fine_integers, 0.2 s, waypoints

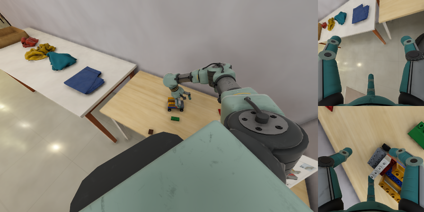R 429 -466 89, -26 -42 -87, 46 74 -49, 96, tips 0 -57 146, 48 28 147, -48 28 147. L 347 465 496, 66 -35 -66, -56 -82 -12, 142, tips 0 82 147, 71 -41 147, -71 -41 147. Base. Head -32 55. Camera 86 -37 756, 49 -30 -82, -53 -85 0
42866,-46647,8865,-7971,-27940,7328,9626,0,-5724,14645,4772,2818,14656,-4815,2805,14658,34689,46451,49559,26036,-8767,12221,14210,0,8199,14658,7109,-4106,14652,-7108,-4107,14653,0,0,0,-5577,9582

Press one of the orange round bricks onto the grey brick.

42911,-46688,8959,-7970,-27942,7327,9783,0,-5753,14642,4883,2858,14629,-4905,2831,14629,34702,46480,49539,26028,-8760,12227,14210,0,8202,14656,7109,-4107,14652,-7109,-4108,14652,5,6,0,-5584,9581
